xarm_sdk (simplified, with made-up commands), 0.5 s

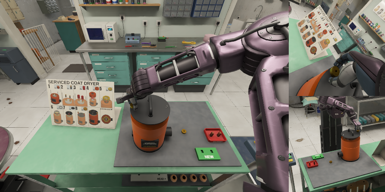R 492 12 284, -1 -1 -100, 94 33 -1, 35, tips 13 16 104, 20 63 106, 5 63 105, -8 34 54, -18 34 48. Base. Camera 135 -9 652, 75 -6 -66, -8 -100 0
arm.set_servo_cartesian([492.5, 12.3, 284.3, -179.5, 0.3, 109.5])
arm.set_gripper_position(364)
arm.move_thumb(12.7, 15.8, 104.4)
arm.move_index(19.7, 63.0, 105.6)
arm.move_middle(5.4, 62.8, 105.3)
arm.move_ring(-8.0, 34.1, 54.4)
arm.move_little(-17.9, 33.6, 48.4)
base.move(0.0, 0.0, 0.0)

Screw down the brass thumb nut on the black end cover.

arm.set_servo_cartesian([492.6, 13.4, 284.3, -179.6, 0.1, 157.1])
arm.set_gripper_position(338)
arm.move_thumb(12.8, 18.3, 104.4)
arm.move_index(19.6, 60.0, 105.6)
arm.move_middle(5.4, 60.2, 105.3)
arm.move_ring(-8.0, 34.1, 54.8)
arm.move_little(-18.0, 32.6, 49.9)
